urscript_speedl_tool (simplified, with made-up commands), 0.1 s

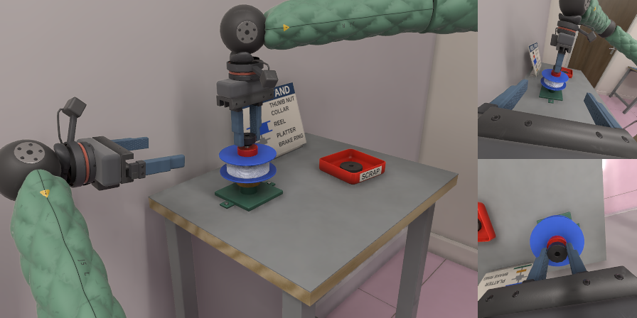R 7 286 793, 0 100 0, -74 0 -67, 34. L -147 261 663, 76 14 63, 64 0 -77, 110. Camera 418, -1 39 92, 100 4 0

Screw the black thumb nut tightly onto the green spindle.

right: speedl(in_tool([0.000, 0.001, 0.000, 0.01, -0.01, 2.03]), a=5)
right: rq_move(189)
left: speedl(in_tool([0.000, 0.000, 0.000, 0.00, 0.00, 0.00]), a=5)
left: rq_move(0)
